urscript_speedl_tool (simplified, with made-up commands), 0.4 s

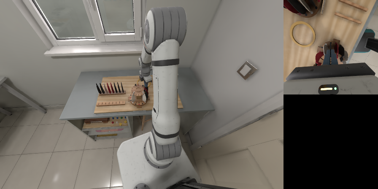R 35 598 570, 7 100 3, 44 0 -90, 2. Base. Head -20 52. Camera 760, 0 78 62, 100 0 0

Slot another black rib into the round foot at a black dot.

speedl(in_tool([-0.004, -0.002, -0.001, 0.01, 0.02, 0.00]), a=5)
rq_move(255)
set_base([0.000, 0.000, 0.000])
set_head([0.00, 0.00])
